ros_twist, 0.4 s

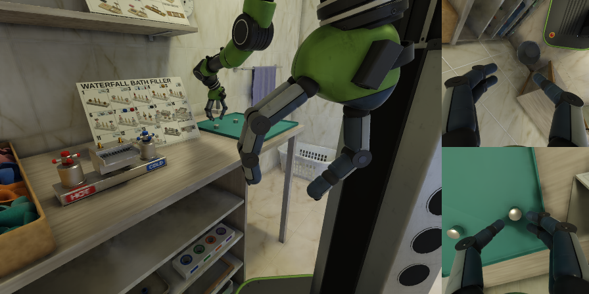R 261 -640 65, 4 3 -100, 87 50 5, 36, tips 0 -27 146, 12 25 146, -12 26 147. L 209 220 202, 38 0 -93, -93 0 -38, 60, tips 0 39 145, 12 -38 146, -12 -38 146. Base. Camera 286 413 314, -4 -93 -36, -100 5 -2

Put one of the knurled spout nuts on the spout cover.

right_twist: {linear: {x: 0.000, y: 0.001, z: -0.018}, angular: {x: 0.00, y: 0.00, z: 0.00}}
right_gripper: {position: 0.036}
right_thumb: {thumb_x: 0.000, thumb_y: 0.000, thumb_z: 0.000}
right_index: {index_x: 0.000, index_y: 0.000, index_z: 0.000}
right_middle: {middle_x: 0.000, middle_y: 0.000, middle_z: 0.000}
left_twist: {linear: {x: 0.000, y: 0.000, z: 0.000}, angular: {x: 0.00, y: 0.00, z: 0.00}}
left_gripper: {position: 0.060}
left_thumb: {thumb_x: 0.000, thumb_y: 0.000, thumb_z: 0.000}
left_index: {index_x: 0.000, index_y: 0.000, index_z: 0.000}
left_middle: {middle_x: 0.000, middle_y: 0.000, middle_z: 0.000}
cmd_vel: {linear: {x: 0.000, y: 0.000}, angular: {z: 0.000}}
